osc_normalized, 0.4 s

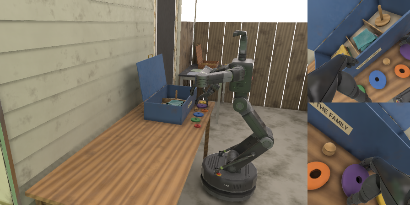R 317 -96 804, 0 0 -100, 100 1 0, 96, tips 15 -4 125, 21 107 123, 4 107 124, -12 104 122, -28 102 103. L 322 130 982, -21 2 -98, -98 8 21, 96, tips 15 12 123, 21 -105 124, 4 -107 125, -13 -107 122, -28 -105 102. Base. Camera -21 2176 1572, 33 -89 -31, -94 -35 1

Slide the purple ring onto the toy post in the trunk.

[-0.001, 0.000, 0.197, 0.000, 0.000, 0.000, -0.70, 0.000, 0.000, 0.000, 0.000, 0.000, 0.000, 0.000, 0.000, 0.000, 0.000, 0.000, 0.000, 0.000, 0.000, 0.000, 0.000, 0.000, 0.000, 0.000, 0.000, 0.000, -1.00, 0.000, 0.000, 0.000, 0.000, 0.000, 0.000, 0.000, 0.000, 0.000, 0.000, 0.000, 0.000, 0.000, 0.000, 0.000, 0.000, 0.000, 0.000]
